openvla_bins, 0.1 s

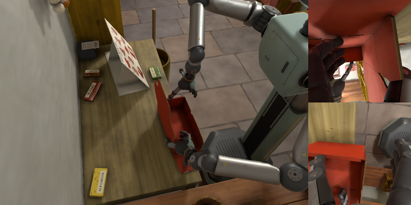R 157 -40 1339, -13 58 81, 92 -24 31, 126, tips 0 -81 142, 23 74 146, 0 74 146, -23 74 147. L 108 183 1221, -34 -29 89, -94 12 -32, 63, tips 0 43 145, 23 -39 145, 0 -38 146, -23 -38 146. Base. Camera 1961, 1 -61 -79

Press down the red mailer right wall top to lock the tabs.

128 128 128 128 128 128 253 128 129 129 128 128 128 128 128 128 128 128 128 128 128 128 128 128 128 122 128 128 128 128 128 128 128 128 128 128 128 128 128 128 128
